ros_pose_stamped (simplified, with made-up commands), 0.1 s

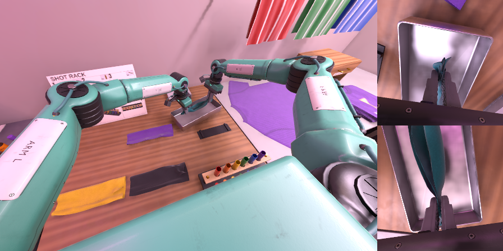R 687 -376 896, -5 18 -98, 97 25 0, 5. L 641 -199 897, 5 -17 -98, 97 25 1, 8. Base. Camera 129 -29 1417, 60 -22 -77, -35 -94 0
right_pose: {position: {x: 0.6870, y: -0.3756, z: 0.8964}, orientation: {x: -0.611, y: -0.786, z: -0.056, w: 0.074}}
right_gripper: {position: 0.0053}
left_pose: {position: {x: 0.6409, y: -0.1987, z: 0.8966}, orientation: {x: 0.609, y: 0.788, z: -0.051, w: 0.071}}
left_gripper: {position: 0.0080}
base: {forward: 0.0000, left: 0.0000, turn_left: 0.000}

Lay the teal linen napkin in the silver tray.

right_pose: {position: {x: 0.6863, y: -0.3744, z: 0.8755}, orientation: {x: -0.612, y: -0.785, z: -0.057, w: 0.073}}
right_gripper: {position: 0.0068}
left_pose: {position: {x: 0.6396, y: -0.1972, z: 0.8751}, orientation: {x: 0.609, y: 0.788, z: -0.050, w: 0.071}}
left_gripper: {position: 0.0082}
